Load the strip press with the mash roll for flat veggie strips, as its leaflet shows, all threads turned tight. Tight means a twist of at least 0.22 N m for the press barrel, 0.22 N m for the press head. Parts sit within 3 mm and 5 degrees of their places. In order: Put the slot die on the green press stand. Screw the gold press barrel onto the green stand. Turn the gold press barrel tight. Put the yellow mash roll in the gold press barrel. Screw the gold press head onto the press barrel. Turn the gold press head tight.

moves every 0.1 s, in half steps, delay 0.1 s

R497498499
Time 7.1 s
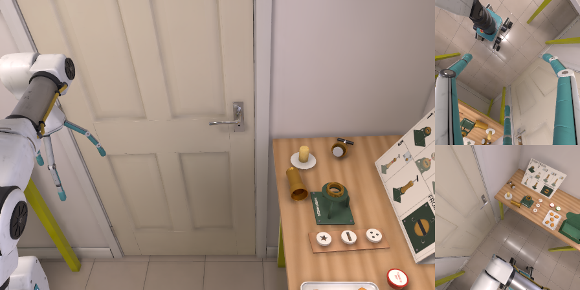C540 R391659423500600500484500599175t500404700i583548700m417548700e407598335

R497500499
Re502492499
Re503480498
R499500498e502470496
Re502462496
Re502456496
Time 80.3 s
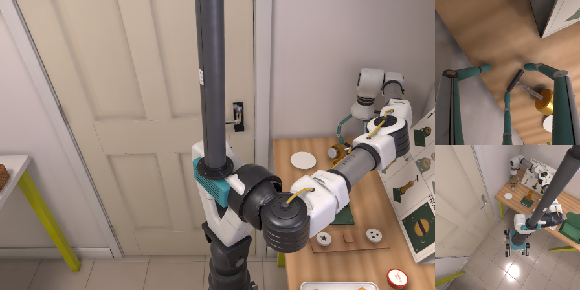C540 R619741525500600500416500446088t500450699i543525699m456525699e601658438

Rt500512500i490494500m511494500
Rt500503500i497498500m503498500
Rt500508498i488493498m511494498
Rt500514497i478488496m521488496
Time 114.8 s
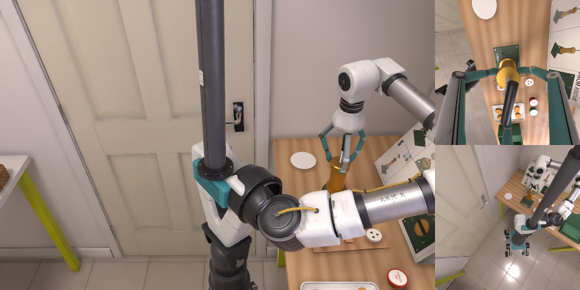C540 R578692450500600500571500430051t500469699i529516699m473517699e615630370

R497498499500644500500
R496498498500644500500
R496498498500644500500e484470479
R496498498501644502500
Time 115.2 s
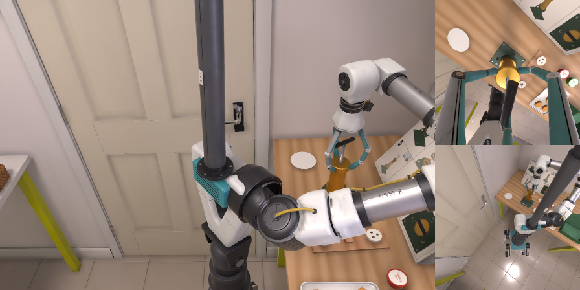C540 R579692450500600500500500400051t500469699i529516699m473516699e613625369

R494498499500644500500
R494498499500642500500e480466484
R494498499500642500500
R494498499500644500500
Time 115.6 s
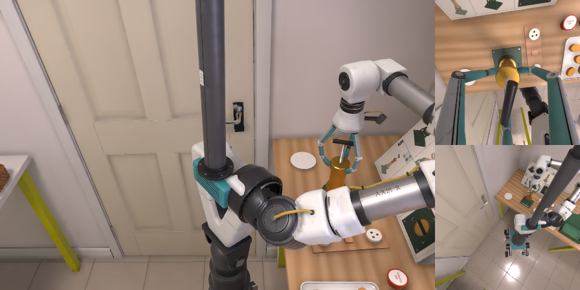C540 R579692450500600500430500429051t500469699i528516699m473516699e610620367

R494498499500642500500e478464484
R494498499500638500500
R494498499502628499500
R494498499502614499500
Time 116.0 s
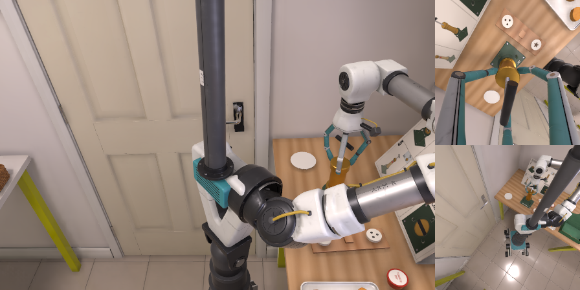C540 R579692450500600500400500498051t500469699i528516699m472516699e606613366

R494498499500598500500i464481487
R494498499500582500500m531478488e483478492
R493498500500564500500i462486487m530474488
R493496500500542500500i460489487m528471488
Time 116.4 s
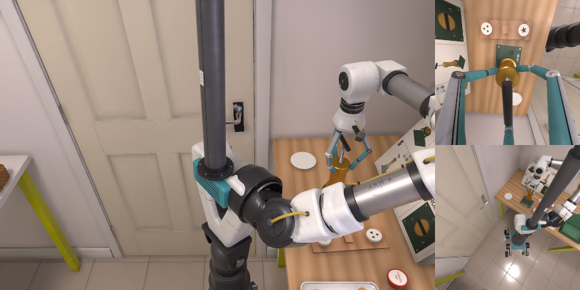C540 R579692449500600500412500548051t500469699i531510699m476521699e603609365

R493496500500524500500i460491487m527469487
hold
Ri459492487m526468487
Ri459494487m526466487
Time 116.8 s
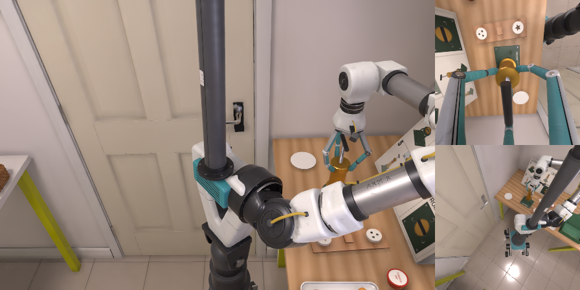C540 R579692449500600500419500559051t500469699i530510699m475521699e602607365

hold
R496496500500502500500t500521494i472490491m524479491
R496496500500498500500t500507498i489499498m507491498
R496496500500492500500t500499500i500501500m499500500
R496496500500486500500t500499500i501501500m499500500
R496494500500484500500t500499500i501501500m499501500
R496478500500488500500t500499500i502501500m499501500
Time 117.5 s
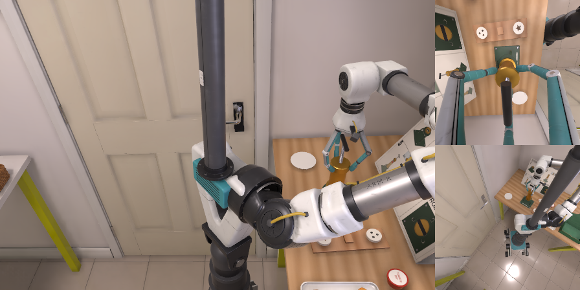C540 R579692449500600500417500556055t500466699i531511699m473522699e602608365

R496456500t500495500i505504500m495502500
R496426500t500488500i508509500m489503500
R496404500t500484500i511512500m485504500
R497386502t500483500i513512500m484505500e471468485
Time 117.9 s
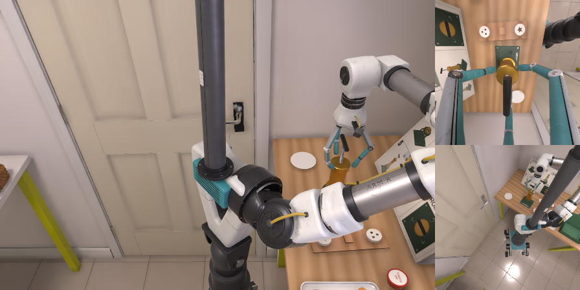C540 R578687449500600500414500552067t500460699i536516699m468523699e602607364

R493378500
R477380501m494502500
R455392500
R430416502
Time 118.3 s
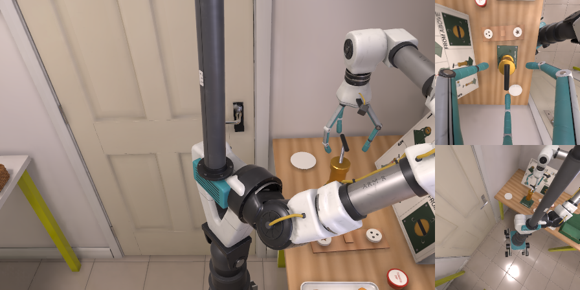C540 R578668449500600500414500551099t500443699i549527699m452528699e597601363

R412440504
R414462503
R427476502
R453486501
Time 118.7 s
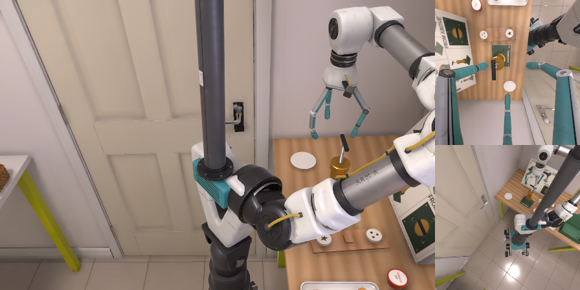C540 R567657450500600500414500551100t500443699i549527699m451528699e591595365

hold
R488496500
hold
hold
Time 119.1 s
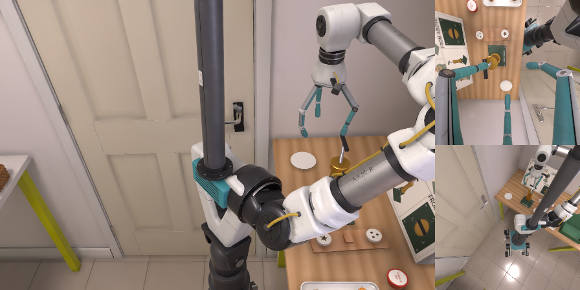C540 R561656450500600500414500551100t500443699i549527699m451528699e589593366

hold
hold
hold
hold
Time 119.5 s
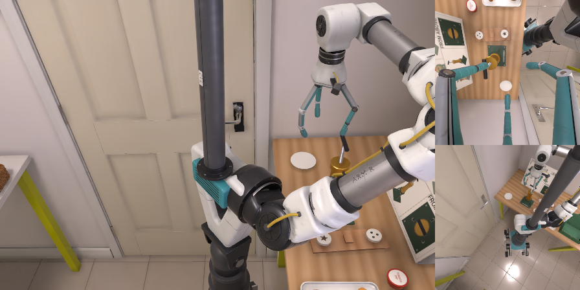C540 R561656450500600500414500551100t500443699i549527699m451528699e589593366

hold
hold
hold
hold
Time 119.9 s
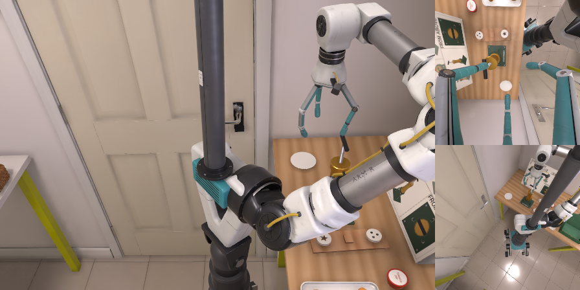C540 R561656450500600500414500551100t500443699i549527699m451528699e589593366

done
